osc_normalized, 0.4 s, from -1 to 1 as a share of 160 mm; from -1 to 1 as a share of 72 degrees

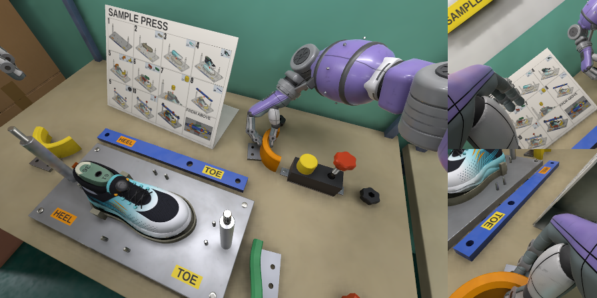R 508 -103 46, -56 -2 -83, 14 98 -12, 12, tips 16 24 127, 19 50 122, 5 50 121, -12 50 118. L 371 310 316, 28 -20 -94, -77 54 -34, 79, tips 15 0 124, 21 -93 125, 4 -94 126, -13 -94 122. Base. Head 0 54. Camera 162 0 493, 58 0 -81, 0 -100 0

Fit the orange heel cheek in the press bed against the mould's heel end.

[0.006, 0.000, 0.138, 0.000, 0.000, 0.000, 1.00, 0.000, -0.060, 0.019, 0.002, 0.036, 0.019, -0.007, 0.031, 0.019, 0.000, 0.000, 0.000, 0.000, 0.000, 0.000, 0.000, 0.000, 0.000, -0.63, 0.000, 0.000, 0.000, 0.000, 0.000, 0.000, 0.000, 0.000, 0.000, 0.000, 0.000, 0.000, 0.000, 0.000, 0.000, 0.000, 0.000]
